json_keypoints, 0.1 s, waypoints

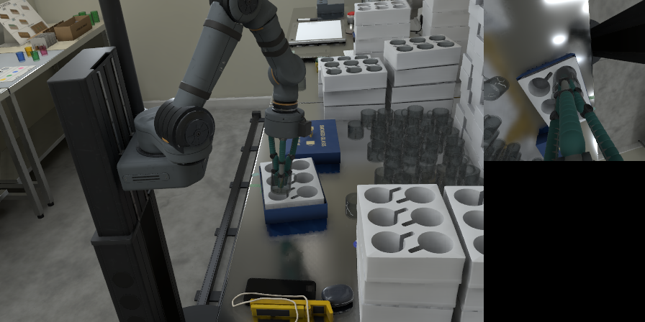R 345 16 105, -11 -15 -98, -88 -44 17, 18. Base. Camera 376 -1042 796, -11 86 -50, 99 6 -11
{"arm": {"points": [357.9, 34.5, 223.1, 361.4, 24.5, 102.0, 327.6, 7.5, 108.5]}, "base": [0.0, 0.0, 0.000]}

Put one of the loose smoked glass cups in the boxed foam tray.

{"arm": {"points": [352.0, 38.6, 221.5, 355.7, 27.9, 100.0, 317.7, 8.1, 108.5]}}
